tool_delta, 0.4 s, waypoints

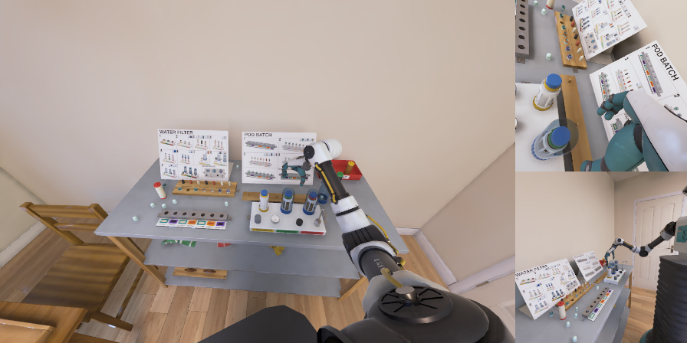R 157 523 566, 0 100 0, -73 0 69, 71, tips 15 4 124, 24 89 125, 7 90 125, -10 39 64, -21 38 58. Base. Head -22 40. Camera 723, 0 64 76, 100 0 0

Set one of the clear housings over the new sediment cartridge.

R356410517500500526499t500500500i500500500m500500500r500502501l500501501 B500500500 E500500
